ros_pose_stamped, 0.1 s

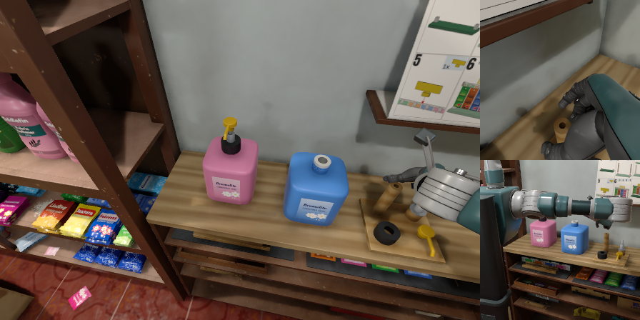R 535 -411 197, 63 16 -76, 27 -96 2, 35, tips 15 12 124, 15 81 125, 6 43 74, -10 41 65, -22 39 59. Base. Camera 133 -5 651, 71 1 -71, 1 -100 0
pose: {position: {x: 0.5347, y: -0.4114, z: 0.1965}, orientation: {x: -0.929, y: -0.132, z: -0.343, w: 0.037}}
gripper: {position: 0.0348}
thumb: {thumb_x: 0.0151, thumb_y: 0.0121, thumb_z: 0.1243}
index: {index_x: 0.0145, index_y: 0.0808, index_z: 0.1253}
middle: {middle_x: 0.0063, middle_y: 0.0431, middle_z: 0.0739}
ring: {ring_x: -0.0099, ring_y: 0.0408, ring_z: 0.0654}
little: {little_x: -0.0215, little_y: 0.0394, little_z: 0.0591}
base: {forward: 0.0000, left: 0.0000, turn_left: 0.000}

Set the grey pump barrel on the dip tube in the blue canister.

pose: {position: {x: 0.5217, y: -0.4643, z: 0.1773}, orientation: {x: -0.930, y: -0.165, z: -0.324, w: 0.048}}
gripper: {position: 0.0352}
thumb: {thumb_x: 0.0153, thumb_y: 0.0121, thumb_z: 0.1243}
index: {index_x: 0.0146, index_y: 0.0810, index_z: 0.1254}
middle: {middle_x: 0.0063, middle_y: 0.0431, middle_z: 0.0740}
ring: {ring_x: -0.0100, ring_y: 0.0400, ring_z: 0.0660}
little: {little_x: -0.0212, little_y: 0.0394, little_z: 0.0585}
base: {forward: -0.0001, left: -0.0001, turn_left: 0.000}
